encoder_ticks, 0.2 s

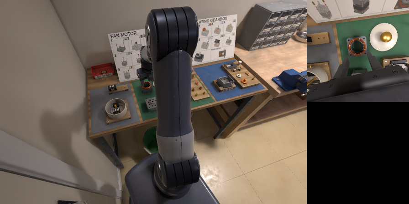R joints 17 35 89 2 44 -17, 534 -140 97, 21 -4 -98, -4 -100 3, 54. Torso joints 541. Base. Camera 6 117 677, 53 -30 -80, -49 -87 0
2244,2449,3060,2074,2546,1860,54,541,0,0,2048

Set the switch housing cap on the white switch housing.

2299,2524,2935,2067,2659,1788,56,541,0,0,2048
